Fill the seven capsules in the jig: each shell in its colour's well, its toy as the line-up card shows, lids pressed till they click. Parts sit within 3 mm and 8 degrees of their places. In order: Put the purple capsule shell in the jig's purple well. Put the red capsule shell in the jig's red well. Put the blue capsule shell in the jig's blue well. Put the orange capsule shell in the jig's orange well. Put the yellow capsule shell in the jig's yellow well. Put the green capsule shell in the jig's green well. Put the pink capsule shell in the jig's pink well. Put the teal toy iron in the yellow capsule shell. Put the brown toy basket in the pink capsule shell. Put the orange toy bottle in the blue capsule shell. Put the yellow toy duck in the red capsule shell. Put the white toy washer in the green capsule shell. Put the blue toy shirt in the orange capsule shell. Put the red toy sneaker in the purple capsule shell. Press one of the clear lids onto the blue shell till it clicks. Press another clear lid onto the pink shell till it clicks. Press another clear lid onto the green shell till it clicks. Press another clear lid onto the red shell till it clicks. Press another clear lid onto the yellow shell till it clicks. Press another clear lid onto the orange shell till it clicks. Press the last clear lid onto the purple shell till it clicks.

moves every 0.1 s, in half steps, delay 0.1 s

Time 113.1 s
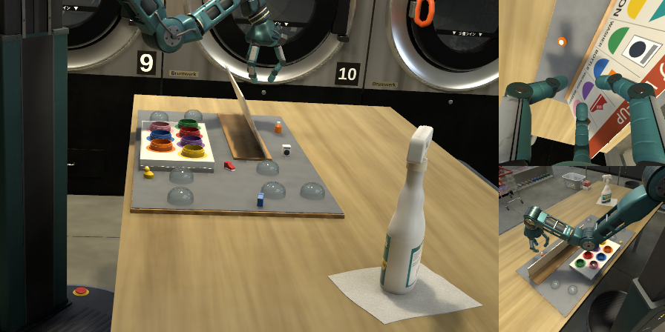C518 R517602758499600499400499496044t500469652i526515652m474515652e451569721

R561580480501514498500
R550568483501514498500
R534550485502512497500
R517528491
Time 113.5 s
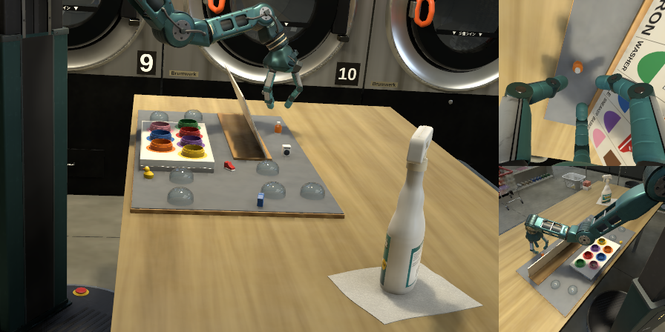C518 R529616755499600499400499505044t500469652i526515652m474515652e458565720

R505510496
hold
hold
R498516499t500505500i495497500m505497500
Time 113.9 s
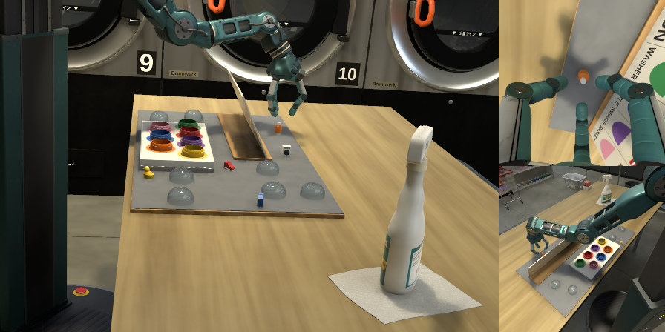C518 R532621754500600500400500509044t500469652i526515652m474515652e459564720

R497532498t500511500i490494500m510494500
R497538498t500504500i498499500m502499500
R498530499t500502500i497498499m503498499
R498518499t500502500i498499500m502499500
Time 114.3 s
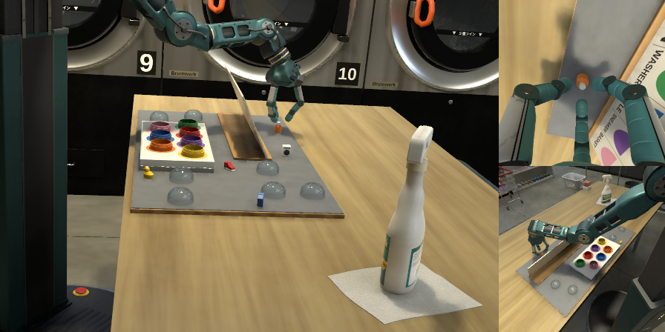C518 R532626754500600500400500509029t500477652i520511653m480511653e458565720

Rt500502499i498499499m502499499
Rt500502499i497499499m503499499
Rt500502499i497498499m503498499
Ri498499500
Rt500501500m501499500
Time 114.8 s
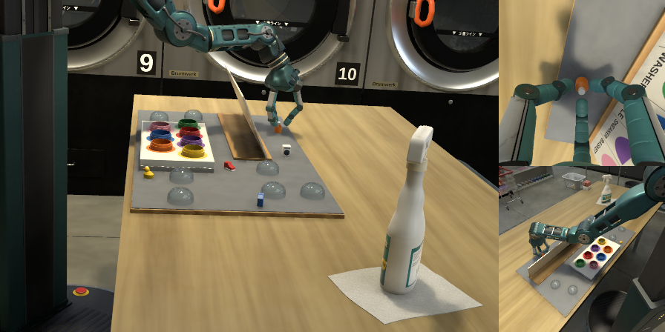C518 R531629754500600500400500509025t500479651i518510651m482510651e458565720

hold
Rt500499501i500500501m499500501
hold
Rt500501500i498499500m501499500
Rt500503500i497498500m503498500
Rt500509500i496498500m504498500
Rt500506500i496498500
Rt500504500i496498500m504498500
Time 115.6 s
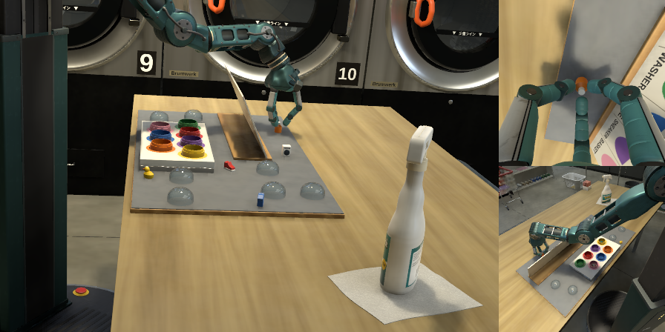C518 R531629754500600500400500509018t500482652i514508652m485509652e458565720

Rt500503500i496498500m504498500
Rt500501500i498499499m501499499
Rt500502500i498499499m502499499
Rt500502499i497499499m502499499
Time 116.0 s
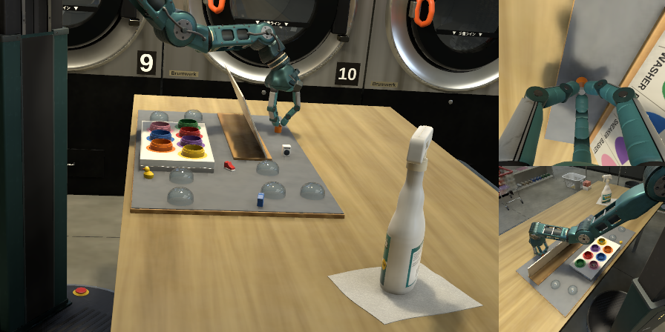C518 R531629754500600500400500509009t500487652i511506652m489507652e458565720

hold
hold
Ri498499499
hold
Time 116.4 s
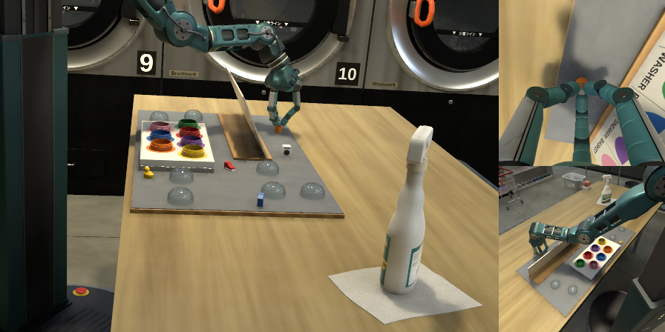C518 R531629754500600500400500509008t500488652i510506652m489506652e458565720

hold
R500484500
R500472500
R500478500
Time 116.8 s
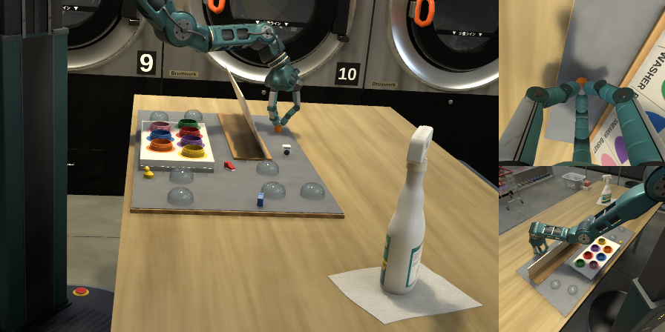C518 R531628754500600500400500509008t500488652i510506652m489506652e458565720

R500492500
hold
hold
R492474498499494502500
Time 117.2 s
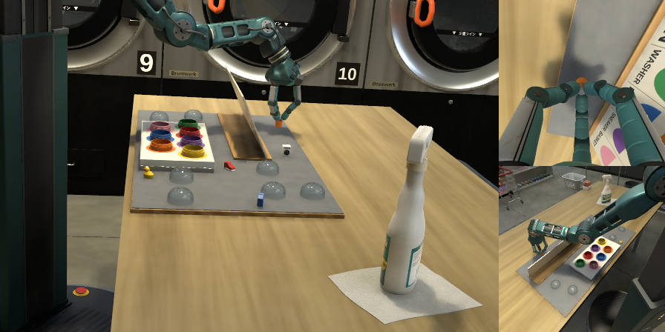C518 R531625754500600500400500509008t500488652i510506652m489506652e458565720

R482444494500488500500
R466422491500480500500
R452412488500472500500
R443408487499472502500
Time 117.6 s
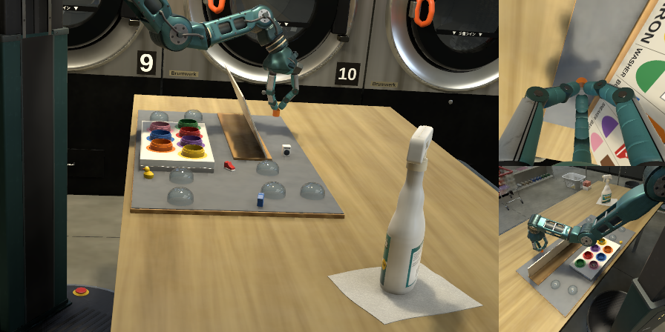C518 R528615753500600500400500500008t500488652i510506652m489506652e455568718

R437412484499474502500
R433416484499478502500
R430420482499482502500
R423426477499488502500
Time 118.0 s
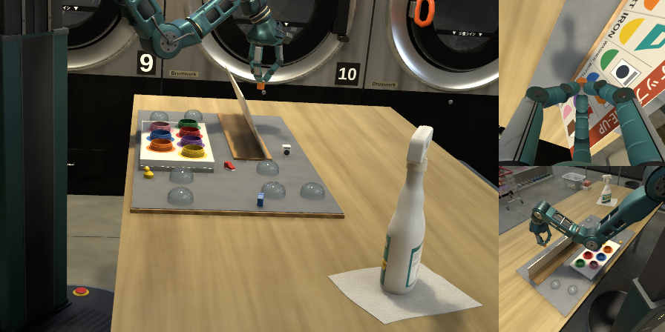C518 R515596749501600500402501481008t500488652i510506652m489506652e450573715

R417438472499494502500
R412468460499500502500
R414500449501506503500
R426534440500512504500
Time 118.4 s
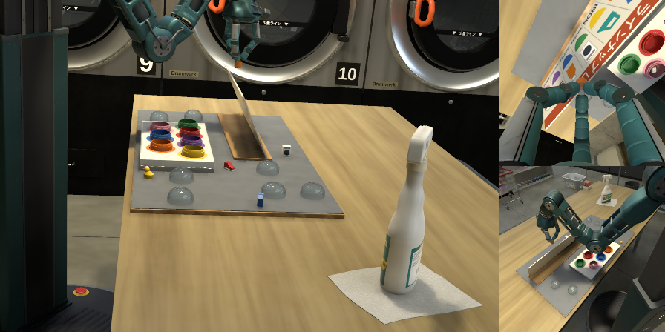C518 R497583743501600500403502476008t500488652i510506652m489506652e444576714

R441558435498520503500
R450568428499526502500
R453564426500532500500
R454554429499534502500
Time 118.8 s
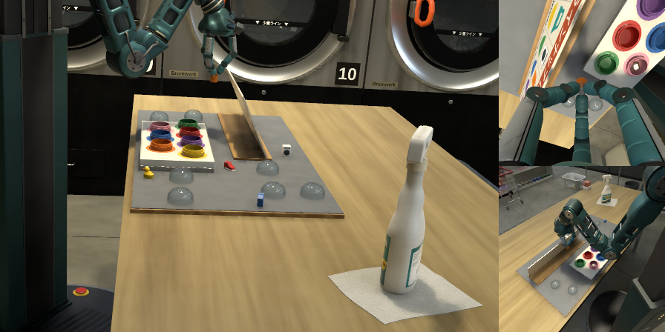C518 R483593729500600500401500489008t500488652i510506652m489506652e429585702

R455544434499536502500
R458534441498538499500
R463526445498538499500
R465520449499536502500
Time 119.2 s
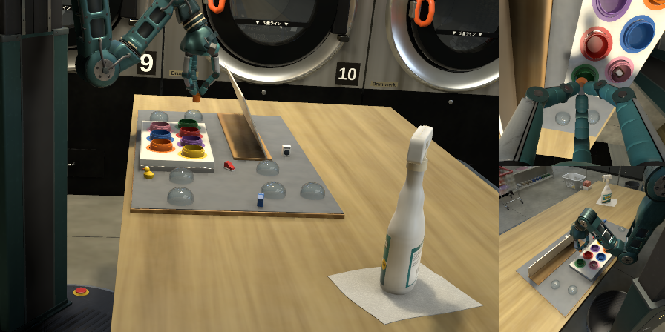C518 R473603715500600500401500516008t500488652i510506652m489506652e413589691

R464518451499536502500
R465516456500536500500
R467514457498536499500
R468514460497536501500
